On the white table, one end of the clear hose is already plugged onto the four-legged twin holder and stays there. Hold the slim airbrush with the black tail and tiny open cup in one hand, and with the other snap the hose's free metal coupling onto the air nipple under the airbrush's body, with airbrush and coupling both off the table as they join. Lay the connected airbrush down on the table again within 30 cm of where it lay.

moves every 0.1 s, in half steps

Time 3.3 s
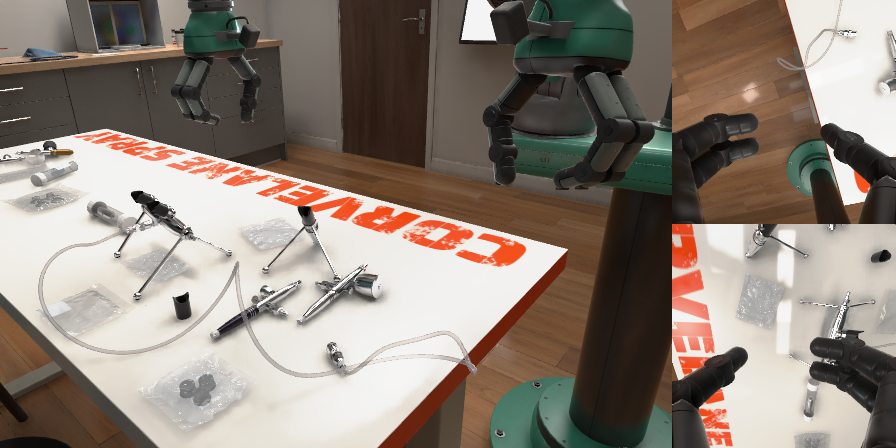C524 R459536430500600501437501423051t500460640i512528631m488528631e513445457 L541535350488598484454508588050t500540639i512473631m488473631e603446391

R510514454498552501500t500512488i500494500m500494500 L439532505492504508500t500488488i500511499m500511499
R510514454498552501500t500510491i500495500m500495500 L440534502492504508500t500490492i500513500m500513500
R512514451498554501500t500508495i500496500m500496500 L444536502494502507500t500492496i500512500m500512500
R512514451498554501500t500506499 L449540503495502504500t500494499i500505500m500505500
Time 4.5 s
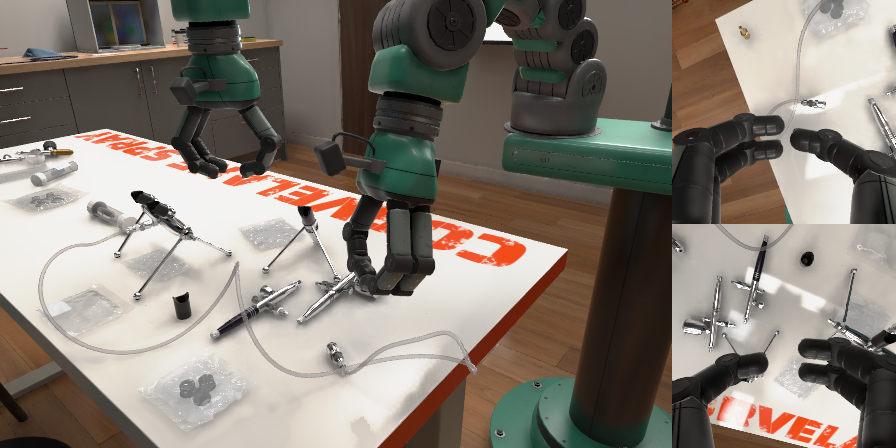C524 R466548397500600501405500532024t500479629i512520630m488520630e514458435 L506563352478595476458513590005t500513629i512492630m488492630e580480391

R514560437498548501500 L452552501498502505500t500496498i500502499m500502499
R516568436498544501500 L452548501495502504500t500498500i500499500m500499500
R515558445498536501500 L461540502495502504500
R510542458498526501500 L474532500497502503500i500498501m500498501
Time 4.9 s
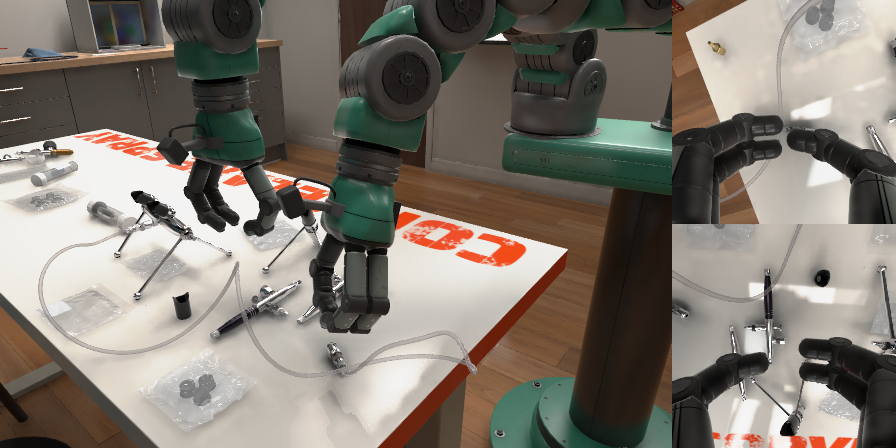C524 R470561385500600500419500559024t500479629i512520630m488520631e514469425 L496572352475593474459514590003t500511629i512491630m488491630e574497390

R504524479498514501500 L485514500
hold
L500502500
R500498500
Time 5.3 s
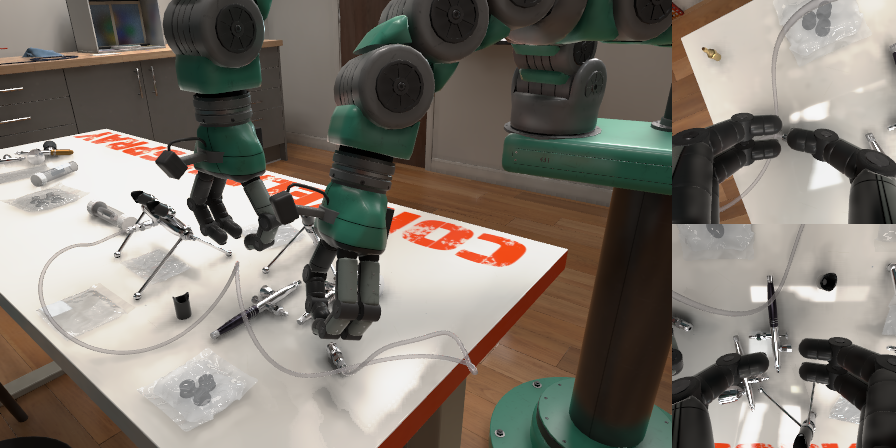C524 R470563383500600500422500562024t500479629i512520630m488520631e514472423 L495573352475593474459514590003t500511629i512490631m488490631e573500391

hold
hold
L494508501
L487516501499500503500
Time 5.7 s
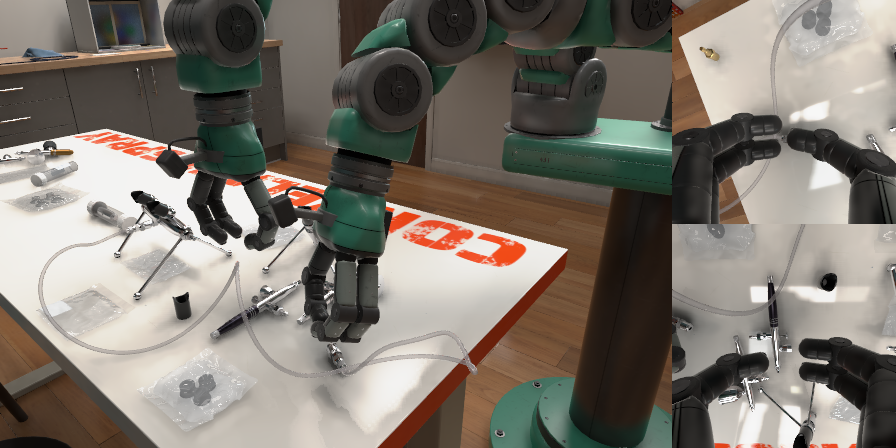C524 R470563383500600500422500562024t500479629i512520630m488520631e514471424 L495575352475593474459514590003t500511629i512490631m488490631e572501390

L481524502497502503500
L477526501497502503500
L477532501497502503500
L481538502497502503500
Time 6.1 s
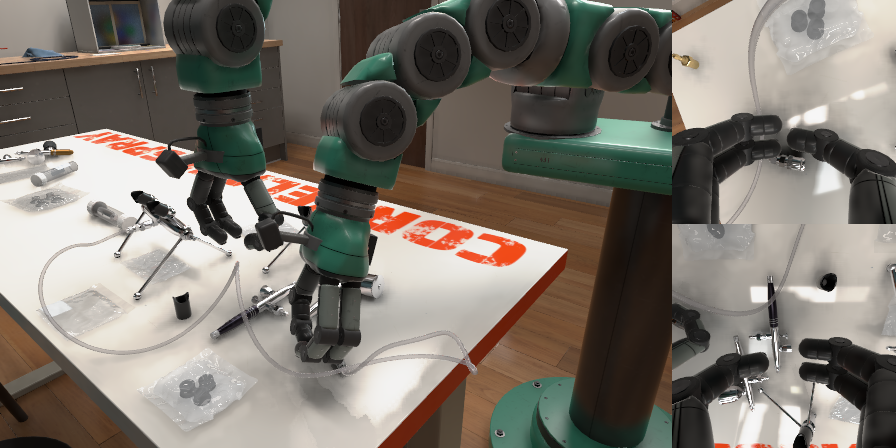C524 R470563383500600499422500562024t500479629i512520630m488520631e514471424 L490581353472592473460515590003t500511629i512490631m488490631e570512392

L491530500
L501526502
L511514504503500497500
L519504509506498493500
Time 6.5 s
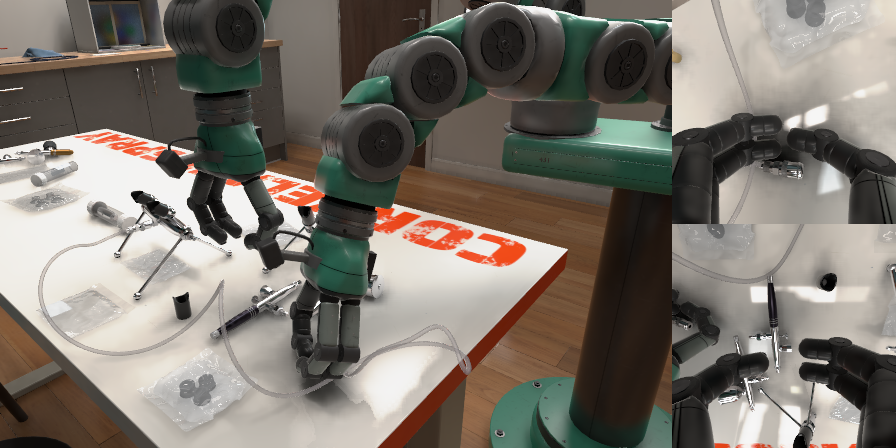C524 R470563383500600499422500562024t500479629i512520630m488520631e514471424 L491585354474593474460514591003t500511629i512490631m488491630e569515392

L530500513509498490500
L538500516511498486500
L541500519510498489500m500499501
L542500521506500493500
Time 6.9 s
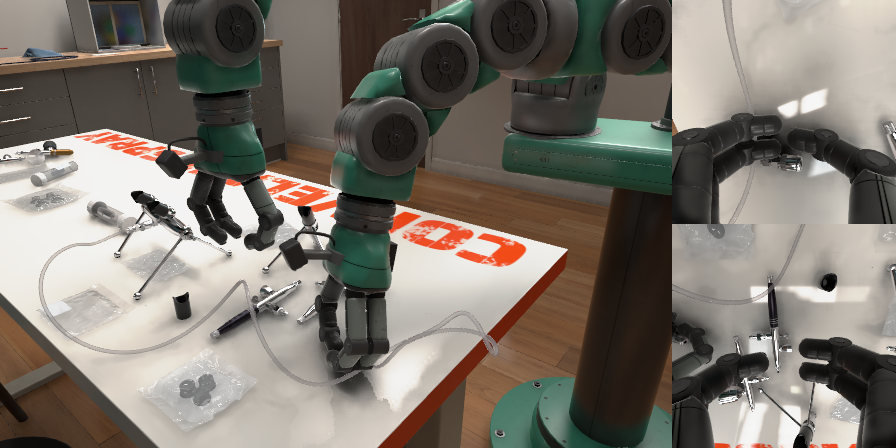C524 R470563383500600500422500562024t500479629i512520630m488520631e514471424 L499585357481596479460512591003t500511629i512490631m488491630e571508390

L542500521503500497500
R500500500 L544500520
L544498520
L540500517
